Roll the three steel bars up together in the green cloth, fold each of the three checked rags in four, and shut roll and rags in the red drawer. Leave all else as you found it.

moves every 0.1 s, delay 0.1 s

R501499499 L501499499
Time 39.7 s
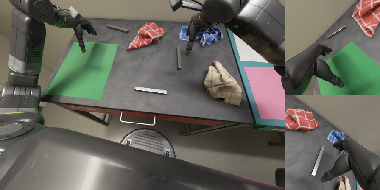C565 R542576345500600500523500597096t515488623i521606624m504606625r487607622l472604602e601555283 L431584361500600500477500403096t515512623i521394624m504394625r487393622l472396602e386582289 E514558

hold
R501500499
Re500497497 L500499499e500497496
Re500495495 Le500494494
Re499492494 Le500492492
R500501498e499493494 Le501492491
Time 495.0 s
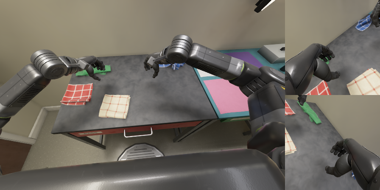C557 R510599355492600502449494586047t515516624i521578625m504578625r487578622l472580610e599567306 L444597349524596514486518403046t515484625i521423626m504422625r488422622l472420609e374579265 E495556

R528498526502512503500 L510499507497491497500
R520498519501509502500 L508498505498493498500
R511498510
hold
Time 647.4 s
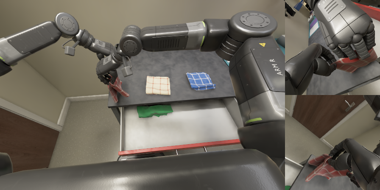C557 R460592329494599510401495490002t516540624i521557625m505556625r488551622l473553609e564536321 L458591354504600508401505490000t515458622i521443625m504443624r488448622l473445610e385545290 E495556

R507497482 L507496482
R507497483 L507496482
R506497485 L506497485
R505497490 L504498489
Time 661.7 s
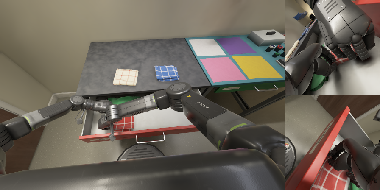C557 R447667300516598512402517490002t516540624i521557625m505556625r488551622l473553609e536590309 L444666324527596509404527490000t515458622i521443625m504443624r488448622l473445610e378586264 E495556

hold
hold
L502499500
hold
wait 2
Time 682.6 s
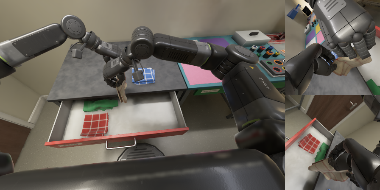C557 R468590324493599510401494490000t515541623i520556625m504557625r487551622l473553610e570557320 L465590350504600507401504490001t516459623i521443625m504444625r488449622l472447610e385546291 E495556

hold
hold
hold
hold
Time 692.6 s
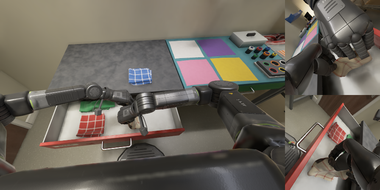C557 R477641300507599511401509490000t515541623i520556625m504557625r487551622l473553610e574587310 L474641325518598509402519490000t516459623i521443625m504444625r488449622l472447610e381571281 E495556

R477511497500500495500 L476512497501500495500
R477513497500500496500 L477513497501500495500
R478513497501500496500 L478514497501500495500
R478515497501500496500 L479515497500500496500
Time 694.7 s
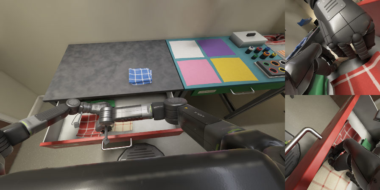C557 R446667296526596513404528490000t515541623i520556625m504557625r487551622l473553610e533602299 L443666321536592511408537490000t516459623i521443625m504444625r488449622l472447610e377588259 E495556

hold
L501499500
R502500500
hold
L501499500
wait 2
L501499500
hold
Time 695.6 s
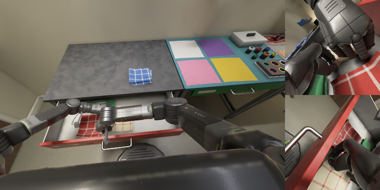C557 R446667297526596513404527490000t515541623i520556625m504557625r487551622l473553610e533602299 L443666322536593511408537490000t516459623i521443625m504444625r488449622l472447610e377588259 E495556

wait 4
Rt501510497 Lt501490497i499507498
Rt500503499i500498499m500501499r500505500l499505500 Lt500497499i499502499m500499499r500494500l499495500
Rt500491501i501507500m500508500r500514500l500508500 Lt500509501i500493500m500491500r500486501l499488500
Rt500484501i501513500m500512500r500518501l499515500 Lt499516501i500488500m500487500r500481501l500483500
Rt500483501i500513500m500511500r500513500l500513500 Lt499517501i500488500m500488500r500487500
Rt500490500m500506500r500507500l500510500 Lm500494500r500493499l501492500
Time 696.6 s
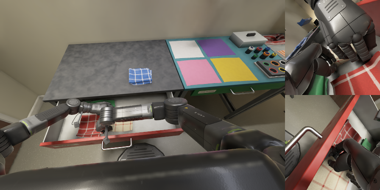C557 R446667297526596513404528490014t515534624i521562625m504564625r487563622l473562610e533602299 L443666322536593511408537490013t516465624i521438625m504437625r488437623l471437610e377588259 E495556

Rt500496500i500503500 Lt500504500
hold
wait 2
R500498500
R498495500500500501500 L499496499500500501500
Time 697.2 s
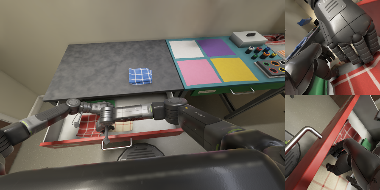C557 R446667297526596513404527490031t515524624i521570625m504569625r487570622l473571610e533602299 L443666322536593511408537490030t515476624i521430625m504431625r487430622l472429610e377588259 E495556

R496492500500500503500 L497492499500500503500
R496488499500500506500 L495487499500500506500
R497485499499500507500 L496484499499500507500
R500482500499500508500 L499482499499500508500
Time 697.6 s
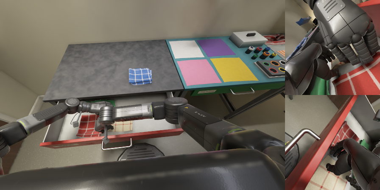C557 R445664296523596513403524490031t515524624i521570625m504569625r487570622l473571610e534601299 L442664321533594511407534490030t515476624i521430625m504431625r487430622l472429610e376586259 E495556

R501481500499500509500 L501481499499500509500
R503481500499500510500 L503480500499500510500
R504482500499500509500 L503480500499500509500
R504485500499500507500 L504484500499500507500
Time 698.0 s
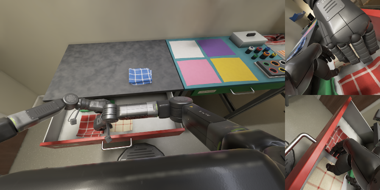C557 R444658296512599512401513490031t515524624i521570625m504569625r487570622l473571610e540602301 L441658321522597509403523490030t515476624i521430625m504431625r487430622l472429610e373579260 E495556

R503489500500500505500 L503488500500500505500
R502493500 L502494500500500503500
hold
hold
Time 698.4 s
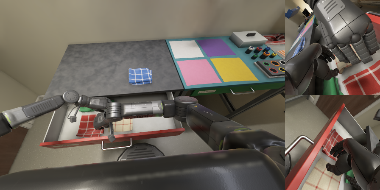C557 R444654297504599511401506490031t515524624i521570625m504569625r487570622l473571610e544602301 L442653321515598509402516490030t515476624i521430625m504431625r487430622l472429610e371575262 E495556

hold
R501490499500500501500t500498500i500502500m500502500r500502500l500503500 L501490499500500501500t500502500i500498500m500498500r500498500l500497500
R501480499500500502500 L502479499
R502468500501500503500 L502467500501500503500e492480498
R503462500501499503500 L503462500501500503500e492478499
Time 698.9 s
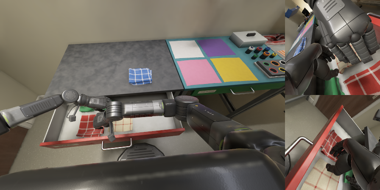C557 R445650297503599511401504490033t515523624i521571625m504571625r487571622l473574610e545601302 L442650321514599509402515489033t515477624i521429625m504429625r487429622l472427610e371573261 E495556

R503460501502499503500 L503460501502500504500
R504463501501500503500 L505462500501500503500
R505467502501500503500 L505467502502500503500
R506471504502500503500 L506471504502500503500
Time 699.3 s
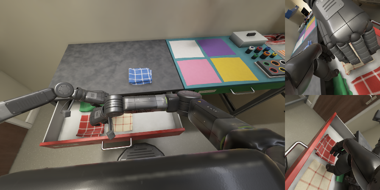C557 R445636297499599513401501489035t515522624i521572625m504571625r487572622l473574610e546597306 L442636322510599511401511490034t515478624i521428625m504429625r487428622l472426610e368565261 E495556

R509473510503500503500 L509473510502500503500
R513475517503500502500 L513474517503500502500
R517477526503500502500 L518476526503500502500
R520479531504500502500 L520480531504500502500
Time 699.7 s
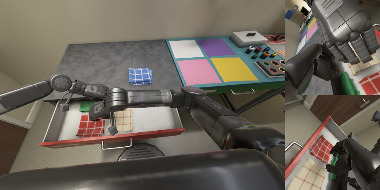C557 R448626301496599516401497490035t515522624i521572625m504571625r487572622l473574610e550593309 L445626325506599514401508490034t515478624i521428625m504429625r487428622l472426610e368562264 E495556

R521484534504500502500 L521484535504500502500e517495532
R521488535504500502500 L521488534504500502500e518495531
R519493534503500501500 L520493533504500502500e519499529
R519497532503500501500 L519497531503500501500
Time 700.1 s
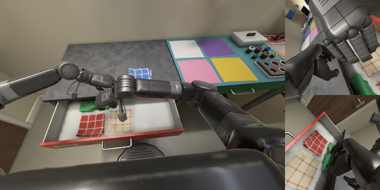C557 R455620313493598521401495489035t515522624i521572625m504571625r487572622l473574610e558589312 L452620338504598518401506490034t515478624i521428625m504429625r487428622l472426610e374561275 E495556

R519499531503500500500 L518499531503500500500
R519500531503500500500 L519499531504500500500
R519500532503500500500e517490502 L520499532
R519500532503500501500e516490502 L519500533504500501500
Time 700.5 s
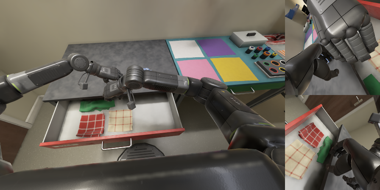C557 R462620325493597524401495489035t515522624i521572625m504571625r487572622l473574610e565585312 L459619350503598522401505491034t515478624i521428625m504429625r487428622l472426610e381562284 E495556

R519500533503500501500 L518500533504500501500
R518501533503500501500 L518500533
R517501534504500500500 L517500533504500500500
R516501534504500500500 L516501533
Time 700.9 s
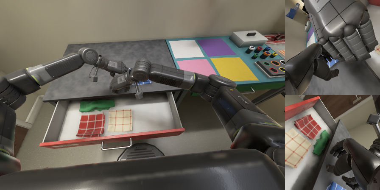C557 R468620338492596528401495489035t515522624i521572625m504571625r487572622l473574610e571582313 L465620363502597526401505491034t515478624i521428625m504429625r487428622l472426610e391564293 E495556

R514501533503500500500 L513502533504500500500e528503518
R512502532502500500500 L512502533503500499500e530503517
R511505533502500500500 L510504533503500499500e531505515
R509507533503500500500 L509508532503500498500e534510515
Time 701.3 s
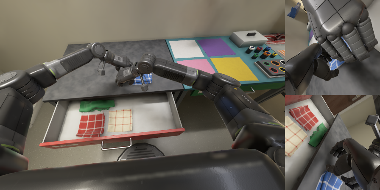C557 R473621351492595531401495489035t515522624i521572625m504571625r487572622l473574610e573580313 L470621376503596529401506491034t515478624i521428625m504429625r487428622l472426610e401565300 E495556

R508510531 L508510531503500498500e535510513
R507509527502500500500 L506510528503500498500
R505507522502500500500 L505508522
R504505516 L503507515502500499500
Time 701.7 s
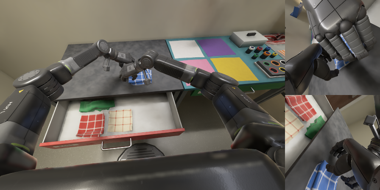C557 R476625363492594534401495488035t515522624i521572625m504571625r487572622l473574610e571580313 L473624388506595532401509492034t515478624i521428625m504429625r487428622l472426610e414569305 E495556

R502503508 L502503508
hold
hold
L500498499
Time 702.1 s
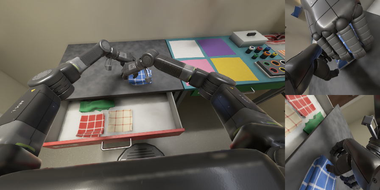C557 R477626368492593535401496488035t515522624i521572625m504571625r487572622l473574610e569581313 L474627392507594533401510492034t515478624i521428625m504429625r487428622l472426610e420570306 E495556

R500499499
hold
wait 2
R499498498 L500498497
hold
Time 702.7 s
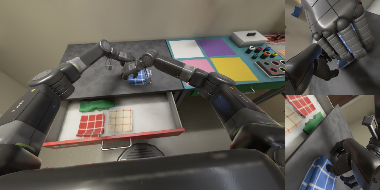C557 R477626368492593535401496488035t515522624i521572625m504571625r487572622l473574610e569581314 L474626393506594534401510492034t515478624i521428625m504429625r487428622l472426610e421570306 E495556

hold
hold
R500503499 L500502499
R500507499 L500506499
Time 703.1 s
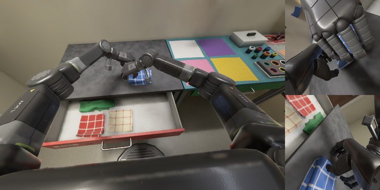C557 R477626368492593535401496488035t515522624i521572625m504571625r487572622l473574610e569581314 L474626392506594534401510492034t515478624i521428625m504429625r487428622l472426610e420570306 E495556

R500512499 L500512499
R500514499 L500515499
R501517499 L500517498
R501517499 L501515499
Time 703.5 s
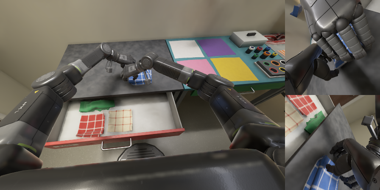C557 R477631368492593535401496488035t515522624i521572625m504571625r487572622l473574610e568582313 L474631392506594533401510492034t515478624i521428625m504429625r487428622l472426610e422572306 E495556

R501513499 L500512499
R500508499 L501509498
R500504499 L500504498
hold
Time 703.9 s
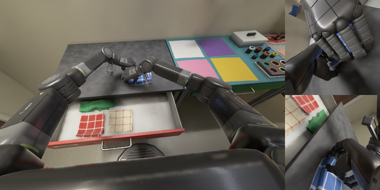C557 R477636368492593535401496488035t515522624i521572625m504571625r487572622l473574610e567585312 L474636392507594534401510492034t515478624i521428625m504429625r487428622l472426610e424575306 E495556

hold
hold
Rt501501500r500496500l500496500 L501500499t501499500r500503500l500503500
R501500499t501506500i500497500m500499500r500495500l500495500 Lt501494499i500502500m500501500r500505500l500505500
R502500499t500503500i500496500m500497500r500497500l500497500 L502500499t501489498i500504499m500502499
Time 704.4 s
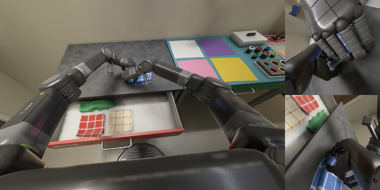C557 R477636368492593535401496488035t515522624i521572625m504571625r487571622l473574610e567585312 L474636393506594534401510492034t514478624i521428625m504429625r487429622l472426610e425575306 E495556

Rt501504500i500498500m500499500r500498500l500497500 Li500504499
R502500499t501500500i500499500m500499500l500499500 L502499499t501488497i500506499m500504499r500502500l500502500
R502500499t501503500i500496500m500496500r500498500l500497500 L501499499t501490497i500506499
R502500499 L501499499t501492498i500506499m500504500r500502500l500502500
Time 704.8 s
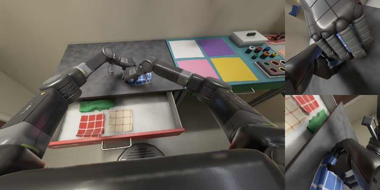C557 R477636368492593535401496488029t514526624i521569625m504570625r487567622l473569610e567585312 L475636393506594534401510492020t515466622i521432624m504431624r487433622l472431610e425575306 E495556

R502500499i500496500m500496500r500497500l500497500 L501499499t501495499i500505499m500503500r500502500l500503500
R502500499t501503500i500497500m500496500 L502499499t500496500i500504500m500503500r500503500
R502500499i500496500m500496500r500496500l500497500 Li500504500m500503500l500503500
R503500499t501503500 L502499499t500496500i500504500m500503500r500503500l501503500
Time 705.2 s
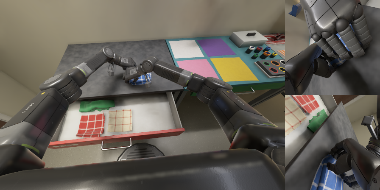C557 R478636368492593535401496488022t514528624i521565625m504565625r487564622l473566610e568585312 L475636393506594534401510492007t516459620i521437623m504436624r488436622l472434610e426575306 E495556

Rt501503500i500496500m500496500r500496500l500496500 Lt500495499i500505499m500503500r500503500l501503500
R502500499t501503500 L502499500i500505499m500503500r500503500l500503500
R502500499t501503501i500496500m500496500r500497500l500496500 L502499500t501494498i500506499m500503500r500503500l500503499
R503500499t501504501 L503499499m500503500r500503500
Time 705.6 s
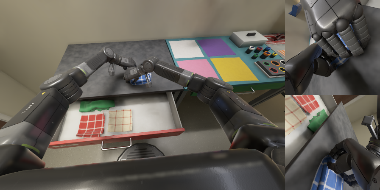C557 R479636368492593535401496488015t514531624i521561626m504561625r487560622l473562610e569585312 L476636393506594534401510492003t516458621i521440624m504439624r488439622l473438610e426575306 E495556

Rt501505500i500496500m500496500r500497500l500497499 Lt501493498i500506499l500502500
R503500499t501503499i500498499m500499499r500497500l500497499 L503500499m500503499r500502500l500502500
Rt501509497i499493498m500497499r500493500l500494500 Lt501492497i500506498m500503499r500502500
R502500499t502515495i499490497m500495498 L503500499l500502500
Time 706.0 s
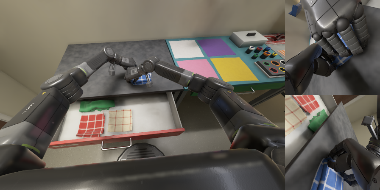C557 R479636368492593535401496488010t514533625i521559626m504558626r487557622l473559609e569585311 L476636393506594534401510492001t516458622i521441624m504441624r488442622l472440609e427575306 E495556

R502500500t502518494i499489496m500494498 Lm500503499
Lr500501500
Rt503511496i500492497
Rt503511496
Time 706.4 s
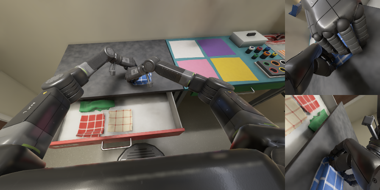C557 R480636368492593535401496488000t514541622i520556625m504555624r487552622l473554609e570585311 L477636393506594534401510492001t516457622i521441624m504441624r488444622l472442609e427575306 E495556

Ri500491497l500499500
Li500506498
hold
Lm500503499
hold
Rr500499499
Lt501491497
hold
R501498498 L501498499t501492497
R502496498t502510497 L502496498l500501500
R503491498i499492497 L503491498
R503487499t502509497 L504487498t500493498i499506499
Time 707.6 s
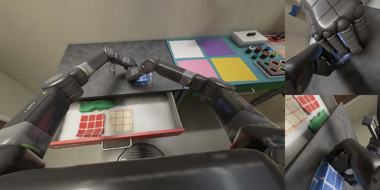C557 R480635368492593535401496488000t514542623i521555625m504555624r487551621l473553609e570585311 L477635393506594533401510492001t516457622i521442624m504442625r488445622l472443609e427575306 E495556

R504483498l499499500 L504484498
R504483498i499491497 L504484497r500501500
R504483498 L503483497i500506498m500504499l500501500e495490504
R504484498 L504483498t501492497r500502500
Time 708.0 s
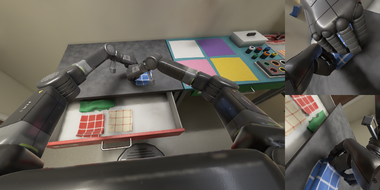C557 R482630367492593535401496488000t514542623i521556625m504555624r487551621l472552609e572583312 L479630392506594534401510492001t516458622i521442625m504441625r488445622l472443609e425573306 E495556

R504486498r500499500 L504485498
R503489498 L503489498
R501493499 L501492498
R500496499
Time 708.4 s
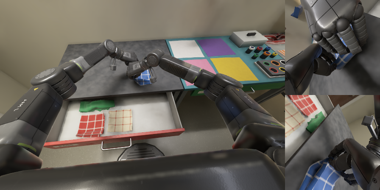C557 R483625367492593535401496488000t514542623i521555625m504555624r487550621l472552609e574581312 L480625392506594534401510492001t516458622i521442625m504442625r488447622l472444609e423570307 E495556

L500498499
L500499499
hold
hold
hold
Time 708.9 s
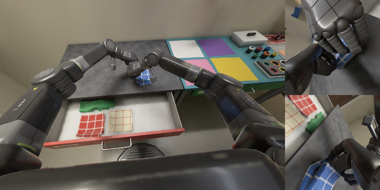C557 R483625367492593535401496488000t514542623i521555625m504555624r487550621l472552609e574581312 L480625392506594534401510492001t516458622i521442625m504442625r488447622l472444609e422569307 E495556

R503493499 L503493499499500501500
R507486499499500500500e507491502 L507485499
R513477499 L514475499498500502500
R517472499498500500500 L517471498498499502500
R518469498497500500500 L520467498497499502500
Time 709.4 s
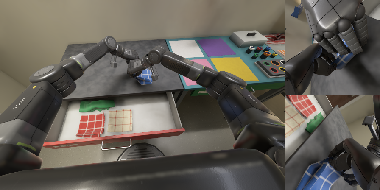C557 R485621367492594534401496488000t514542623i521555625m504555624r487550621l472552609e577578313 L482621392505595532401508492001t516458622i521442625m504442625r488447622l472444609e424566308 E495556

R518468499497500500500 L519467498497499502500
R518467497497500500500 L518466498497500501500
R519466496497500500500 L518466496497500501500
R519466494496500500500 L518467494497500500500e513479505
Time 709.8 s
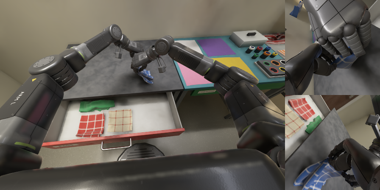C557 R492609367492595531401495488000t514542623i521555625m504554624r487550621l472552609e582573313 L489609392502596528401505491001t516458622i521442625m504442625r488447622l472444609e428559310 E495556

R519468493496500499500 L520468492496500500500
R520473491496500499500 L520473490496500499500
R521479489496500499500 L522478488496500499500
R523484485496500500500 L522483485497500499500
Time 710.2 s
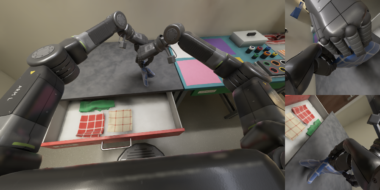C557 R499598364492596527401495489000t514542623i521555625m504554624r487550621l472552609e587568312 L497597389503597524401505490001t516458622i521442625m504442625r488447622l472444609e433552312 E495556

R523486481497500500500 L524486480497500500500
R524489475497500499500e526492486 L524488475498500500500
R524490472497500499500 L524489472497500500500
R524492470497500499500 L523492470497500499500
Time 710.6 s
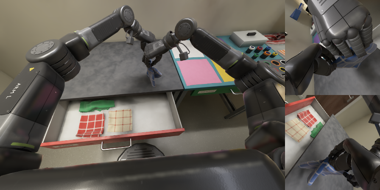C557 R508593358492597523401495489000t514542623i521555625m504554624r487550621l472552609e595565308 L506592383503598520401505490001t516458622i521442625m504442625r488447622l472444609e434549312 E495556

R523494470496500500500 L523494470497500499500e498494500
R522496470 L522496470497500499500e497494499
R521498471497500500500 L520497470e498494500
R520499470497500499500 L520499469497500500500e499496499
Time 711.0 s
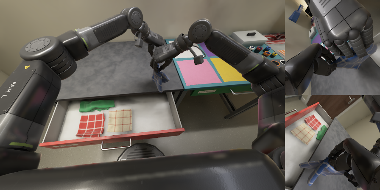C557 R518591347492598519401494489000t514542623i521555625m504554624r487550621l472552609e605564301 L515590372503599516401505490001t516458622i521442625m504442625r488447622l472444609e432547312 E495556

R519500469497500499500 L519500468e500496500
R519500467497500499500 L519500468497500500500e502496500
R518500467497500500500 L518500467498500499500e500497500
R517500467497500500500 L517500467497500499500e501497500
